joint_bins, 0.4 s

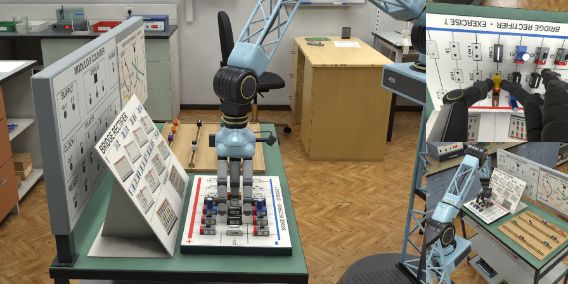R joints -5 54 17 88 -20 41 -43, 778 223 67, 0 2 -100, 28 96 2, 10, tips 0 -18 174, 30 98 175, 0 15 177, -30 95 176. Torso joints 620. Camera 1096 1321 630, -22 -91 -35, -97 23 -1

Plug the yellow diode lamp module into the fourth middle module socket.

126 131 126 127 127 127 130 0 128 128 128 128 128 128 128 128 128 128 128 128 128
